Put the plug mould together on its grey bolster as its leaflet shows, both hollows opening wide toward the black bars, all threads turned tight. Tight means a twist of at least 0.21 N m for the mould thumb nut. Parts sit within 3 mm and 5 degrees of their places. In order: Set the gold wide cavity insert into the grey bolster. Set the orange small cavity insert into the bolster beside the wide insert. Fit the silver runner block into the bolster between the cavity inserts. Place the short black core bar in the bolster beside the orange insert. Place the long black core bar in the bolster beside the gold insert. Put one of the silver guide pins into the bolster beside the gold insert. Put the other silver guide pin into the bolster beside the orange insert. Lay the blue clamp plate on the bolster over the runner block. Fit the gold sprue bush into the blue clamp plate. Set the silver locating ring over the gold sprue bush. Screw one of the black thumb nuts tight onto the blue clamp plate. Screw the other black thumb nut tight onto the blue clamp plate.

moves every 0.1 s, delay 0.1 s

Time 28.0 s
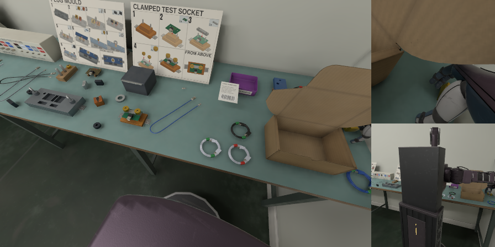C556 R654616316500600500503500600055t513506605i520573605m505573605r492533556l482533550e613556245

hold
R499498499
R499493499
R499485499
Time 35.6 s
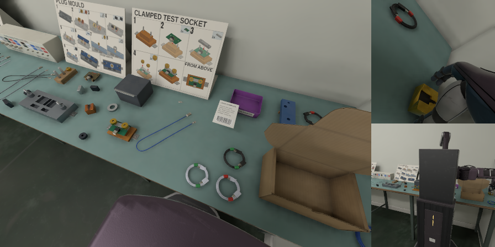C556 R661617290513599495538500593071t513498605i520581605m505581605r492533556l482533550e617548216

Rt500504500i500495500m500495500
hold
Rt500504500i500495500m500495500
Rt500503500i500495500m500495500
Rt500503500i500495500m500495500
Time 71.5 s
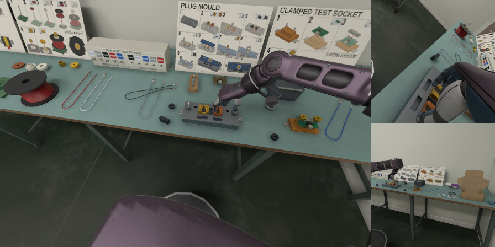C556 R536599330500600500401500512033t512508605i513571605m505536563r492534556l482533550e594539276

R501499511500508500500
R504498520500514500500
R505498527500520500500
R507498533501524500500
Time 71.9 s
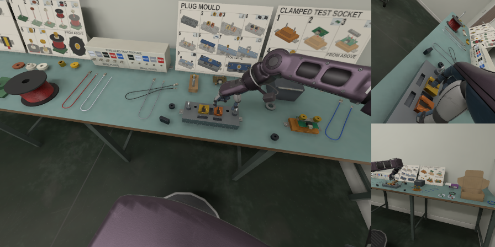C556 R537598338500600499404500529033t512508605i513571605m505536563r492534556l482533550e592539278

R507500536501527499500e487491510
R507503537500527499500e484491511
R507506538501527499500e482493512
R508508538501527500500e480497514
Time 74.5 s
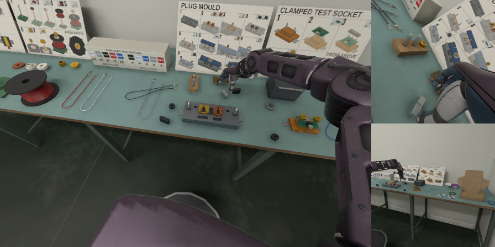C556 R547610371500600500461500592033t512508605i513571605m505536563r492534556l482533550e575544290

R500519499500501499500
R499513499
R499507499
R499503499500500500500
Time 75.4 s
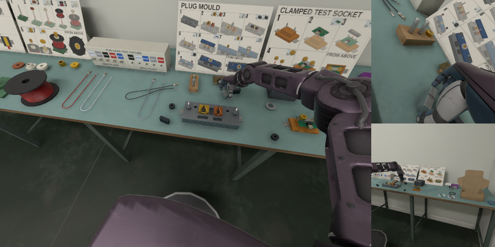C556 R547618371500600500462500593032t512508605i513570605m505536563r492534556l482533550e574548291

Rt500504500i500495500
Rt500504500i500495500
Rt500504500i500495500
Rt500504500i500495500
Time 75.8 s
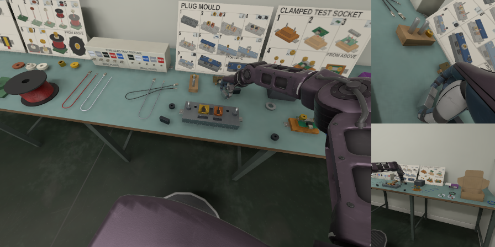C556 R547618371500600500462500593024t512513605i513563605m505536563r492534556l482533550e574548291

Rt500504500i500501500
Rt500503499i500497499
Rt501510498i501489498m500500498r500500498l500500498
Rt501515497i502482496m500500497
R499497499t501517496i502482495r500500497l501500498
R499492499t501519496i502482496m500500497l501500498e504500499
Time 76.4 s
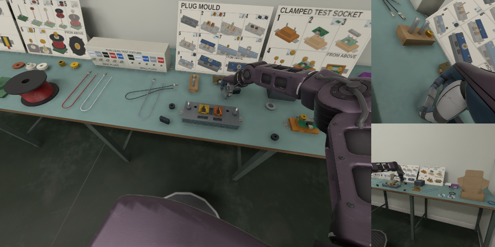C556 R547617371500600500462500592020t513515604i513561605m505536560r492534553l482533548e574548291

R498485497500501500500r500500498e507494496
R495477492500504500500m500500497r500500498l500500498e510484494
R489471486500508500500i502482495r500500498l500500498e511474492
R483469478500512500500e509467492
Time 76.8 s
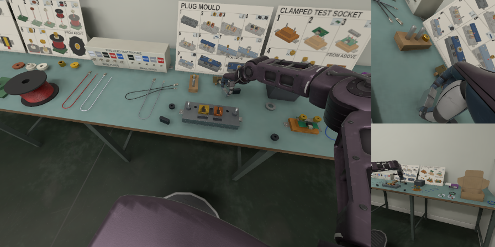C557 R545609368500600500467500594020t512516604i513561605m505536557r492534551l482533546e577542288

R480472473500515500500m500500497r500500498l500501498e508467490
R478478470500517500500e504471491
R477485469500518501500e500478494
R477490468499518501500m500501499r499501498l500501499e499488497
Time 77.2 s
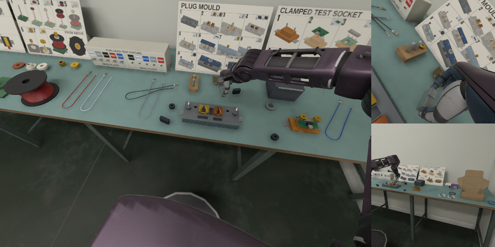C556 R537600356500600500489500599020t512516605i512561605m505536554r492534549l482534544e579530285

R478493470500517500500e499497500
R479495472500516500500e494497503
R482497477500513500500
R487497484500509500500
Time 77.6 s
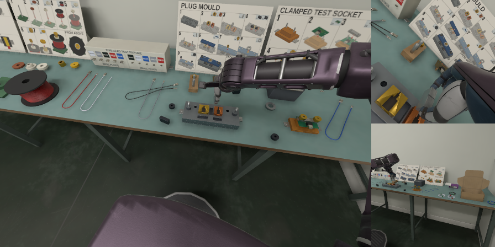C556 R529598345500600501512499599021t512516605i512561605m505537553r491535548l482534543e578528285

R493498491499505500500
R497499495
hold
R499500499500500500500
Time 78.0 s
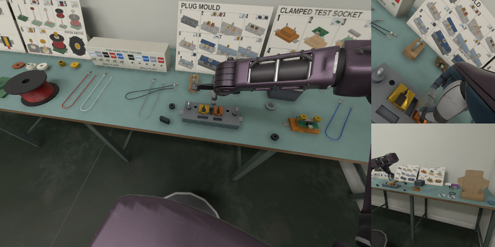C556 R527598343500600500516500599021t512516605i512561605m505537553r491535548l482534543e577527286

R499500500
hold
R500503500
R500508500
R500514501
R500517501
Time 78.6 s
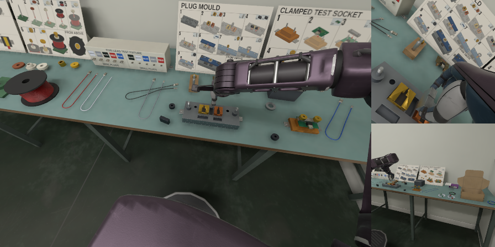C556 R528600343500600500516500599021t512516605i512561605m505537553r491535548l482534543e577530287

R500514500
R500509499
R499505499
hold
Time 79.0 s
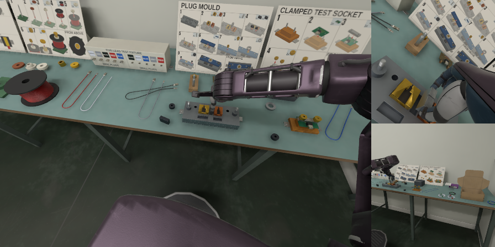C556 R528606343500600500516500599021t512516605i512561605m505537553r491535548l482534543e577533287

hold
hold
R499505499501500500500
R498510498
R498510498m500501499r500501499l500501499e501513502
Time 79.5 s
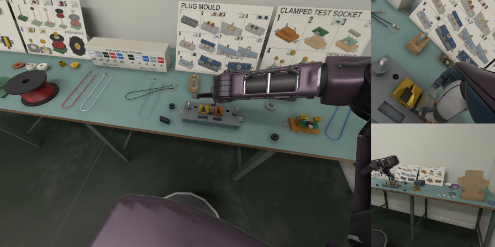C556 R528608343500600500516500599021t512516605i512561605m505537553r491535548l482534543e577535288

R499505499e502512501
R500502500e502507500
R500501501e501504500
R500501501
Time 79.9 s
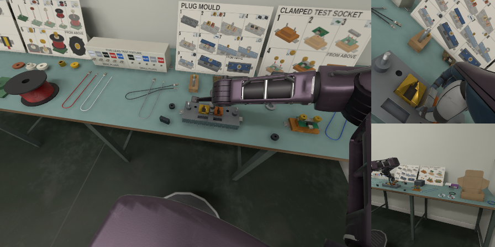C556 R528610343500600500516499599021t512516605i512561605m505538552r491536547l482535542e578539288

R500502500
R500502500
R499503500
R499505499
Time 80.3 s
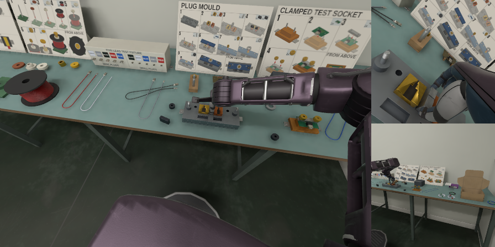C556 R528611344500600501516499599021t512515605i512560605m505538552r491536547l482535542e578539288

R499505499
R499505499
R499504500
hold
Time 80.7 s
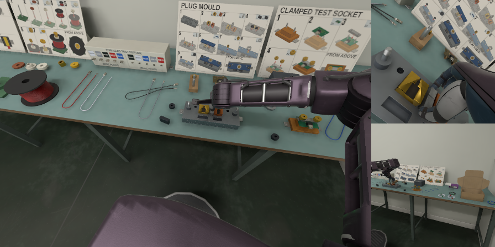C556 R528613343500600501516499599021t512516605i512560605m505538552r491536547l482535542e578541288

R499501499
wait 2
Rt500510498i501491498
R499500499t501500500i500499500
Rt500498500i500502500
Rt500496500i500504500
Rt500494500i500506500m500499502r500500501l500500501
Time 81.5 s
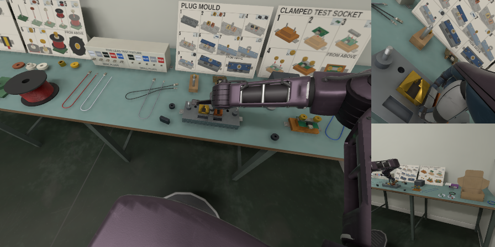C556 R528613343500600501516499599024t513514605i512563605m505538552r491536547l482535542e578541288

Rt500494500i500506500m500499506r500499505l501497503
Ri500503500m500498506r500499504l500499503
R499496500m500499506l500499505
R499491500m500500504r500498503
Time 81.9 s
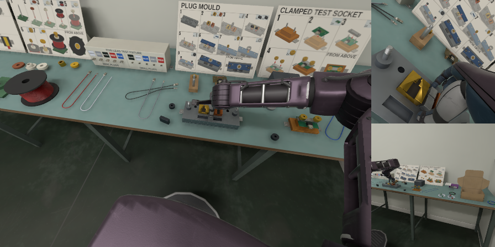C556 R528613343500600500516500599032t512508605i512569605m505536558r492534551l482534545e578541288

R501482499t500501500m500500503
R504474498500498500500t500502500r500499502
R512472495500494500500m500500501r500500502l501500501e514478487
R521477491500488500500
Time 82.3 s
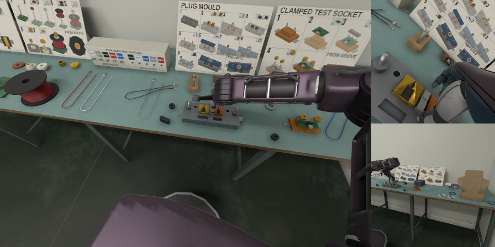C556 R530605343500600501514499599031t513509605i512569605m505536562r492533553l482533549e581535285

R531483488500484500500t500501500
R538489486500481500500r500501501l500499501
R541493485500480500500
R541495485500479500500e530492463
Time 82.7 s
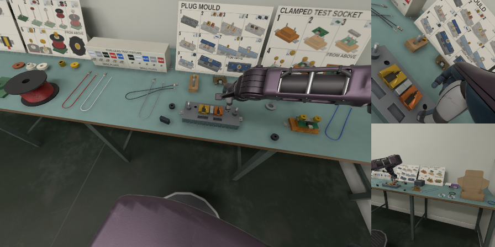C556 R543599338500600501490499600030t513510605i512569605m505536562r492533555l482533550e596531272

R541497485499479499500
R541499486499479499500
R541502486500479500500e524513467
R542505486500479500500e524525468
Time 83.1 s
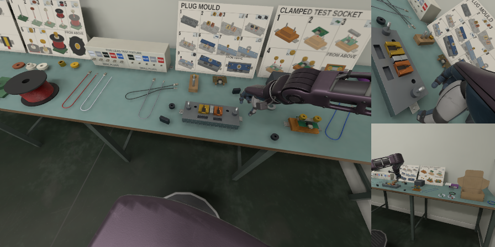C556 R560598332500600500462500592030t513510605i512569605m505536562r492534555l482532550e606530258

R542507485500478499500
R540507485500478499500
R539506485500478500500
R537506486500479500500
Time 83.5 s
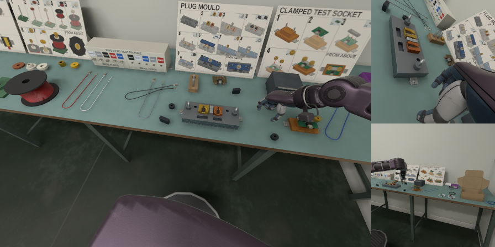C556 R578601326500600500436500577030t513510605i512569605m505536562r492534555l482532550e612542247

R531505488500483500500
R521503492500488499500
R512501495500493499500
hold
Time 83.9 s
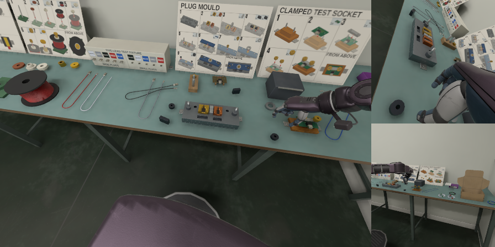C556 R589603322499600500421499562030t513510605i512569605m505536562r492534555l482532550e613547245

hold
hold
B501498503
B503493511
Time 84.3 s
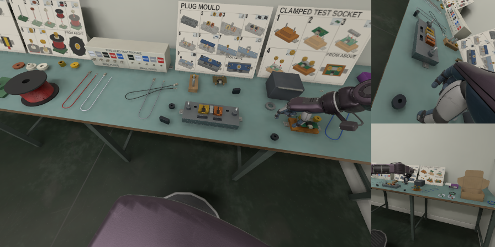C556 R590603322500600500421500561030t513510605i512569605m505536562r492534555l482532550e614547245

B505486523
B507478535
B510471546
B513465556
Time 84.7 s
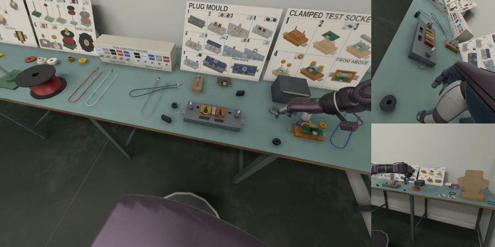C556 R591603322500600500421500561030t513510605i512569605m505536562r492534555l482532550e614547245

B515460564
B517457570
R499500501 B518454575
B519452577
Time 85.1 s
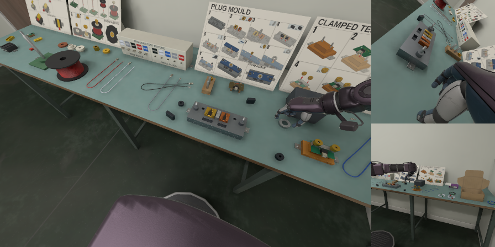C556 R590603322500600500421500561030t513510605i512569605m505536562r492534555l482532550e614547245

B519452578
B519452578
B517455574
B516458568
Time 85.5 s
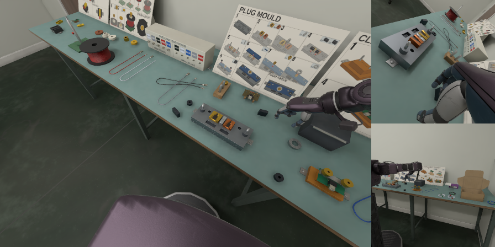C556 R590603322500600500421500561030t513510605i512569605m505536562r492534555l482532550e613547245

B514462562
B512467553
B510473544
B508480533
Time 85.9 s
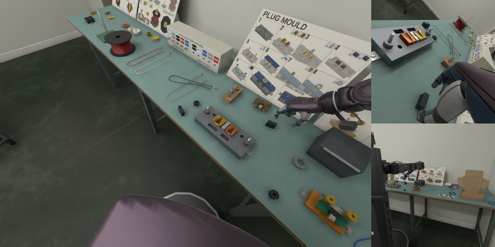C556 R590603322500600500421500561030t513510605i512569605m505536562r492534555l482532550e613547245

B504487520
B501495508
hold
hold
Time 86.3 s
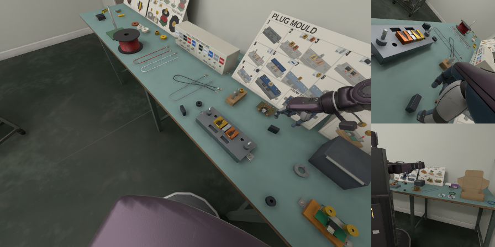C556 R590603322500600500421500561030t513510605i512569605m505536562r492534555l482532550e613547245

hold
hold
hold
hold
